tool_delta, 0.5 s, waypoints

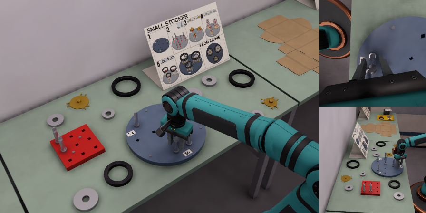R 41 1029 863, 0 100 0, -86 0 51, 36. Camera 1899, -1 69 72, 100 2 0

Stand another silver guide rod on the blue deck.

R514525377500500500500
